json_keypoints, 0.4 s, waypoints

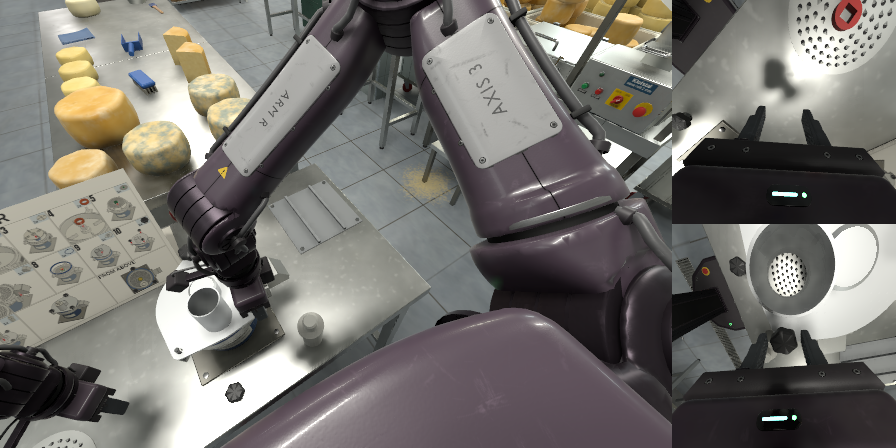R 387 -37 181, 0 0 -100, 99 -13 0, 47. L 406 278 81, 0 0 -100, 69 73 0, 52. Base. Camera 118 -39 710, 51 -34 -79, -55 -84 0
{"right": {"points": [386.8, -37.2, 301.0, 353.8, -32.6, 180.9, 420.5, -41.4, 181.1]}, "left": {"points": [406.2, 278.8, 201.2, 431.0, 304.5, 81.1, 381.6, 252.1, 81.3]}, "base": [0.0, 0.0, 0.000]}

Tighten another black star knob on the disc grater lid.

{"right": {"points": [387.6, -36.6, 300.6, 374.9, -41.5, 180.6, 400.3, -31.6, 180.6]}, "left": {"points": [406.4, 278.7, 201.0, 431.2, 304.5, 80.9, 381.7, 252.0, 81.1]}, "base": [0.2, 0.0, 0.000]}
